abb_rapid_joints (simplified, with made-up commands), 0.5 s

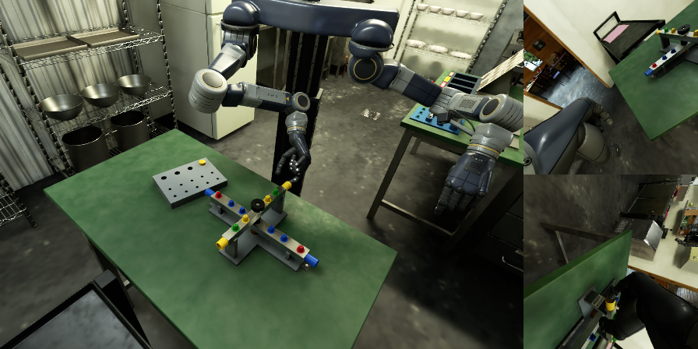R joints -8 78 -114 113 20 -94 35, 351 62 951, 72 -38 -58, 28 92 -26, 22, tips 15 22 124, 15 73 126, 6 44 74, -10 40 66, -21 39 60. L joints 91 74 -69 89 90 -76 -26, 437 464 1059, 1 0 -100, -94 34 -1, 20, tips 15 -22 124, 15 -72 125, 7 -43 74, -10 -41 65, -21 -39 60. Torso joints 625. Base. Camera 1038 175 1527, -74 -21 -64, -32 95 6
T_ROB_R: MoveAbsJ [-8.2,77.6,-114.0,113.4,20.2,-93.7,35.1], v10, fine, tool0;
T_ROB_R: g_MoveTo 21.5;
T_ROB_R: Set_thumb [15.1,22.0,124.1];
T_ROB_R: Set_index [15.0,73.3,126.2];
T_ROB_R: Set_middle [6.1,43.8,74.1];
T_ROB_R: Set_ring [-10.0,40.4,66.1];
T_ROB_R: Set_little [-21.5,38.6,59.7];
T_ROB_L: MoveAbsJ [90.7,74.4,-69.1,89.3,89.6,-76.4,-26.2], v10, fine, tool0;
T_ROB_L: g_MoveTo 20.1;
T_ROB_L: Set_thumb [14.7,-22.5,124.1];
T_ROB_L: Set_index [15.1,-71.7,125.3];
T_ROB_L: Set_middle [6.6,-43.5,74.3];
T_ROB_L: Set_ring [-9.6,-40.7,65.5];
T_ROB_L: Set_little [-21.0,-38.9,59.5];
Set_torso [625.0];
Set_base [0.0,0.0,0.0];

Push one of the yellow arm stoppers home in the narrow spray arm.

T_ROB_R: MoveAbsJ [-6.7,77.9,-114.5,110.9,19.9,-92.4,34.5], v30, fine, tool0;
T_ROB_R: g_MoveTo 29.0;
T_ROB_R: Set_thumb [15.0,22.0,124.1];
T_ROB_R: Set_index [10.3,87.5,125.6];
T_ROB_R: Set_middle [6.0,43.8,73.5];
T_ROB_R: Set_ring [-10.0,40.4,65.4];
T_ROB_R: Set_little [-21.2,38.6,59.7];
T_ROB_L: MoveAbsJ [90.2,74.5,-69.2,88.8,89.5,-76.4,-26.3], v10, fine, tool0;
T_ROB_L: Set_thumb [14.1,-21.7,124.1];
T_ROB_L: Set_index [14.8,-72.1,125.0];
T_ROB_L: Set_middle [6.6,-43.5,74.4];
T_ROB_L: Set_little [-21.6,-39.0,59.0];
Set_base [0.3,-0.1,0.0];
